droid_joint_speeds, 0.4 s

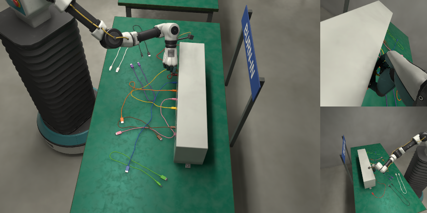R joints 16 43 60 8 -102 124, 295 -667 113, 3 -7 -100, -81 -58 2, 3, tips 17 33 107, 18 57 109, 7 45 63, -10 43 56, -22 42 51. Torso joints 439. Base. Camera -635 -1265 1344, 46 34 -82, 62 -78 3

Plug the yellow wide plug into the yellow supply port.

[-0.16, 0.01, 0.18, -0.01, 0.06, 0.19, 1.00, 0.000, 0.000, 0.000, 0.000, 0.000, 0.000, 0.000, 0.000, 0.000, 0.000, 0.000, 0.000, 0.000, 0.000, 0.000, 0.000, 0.000, 0.000, 0.000]
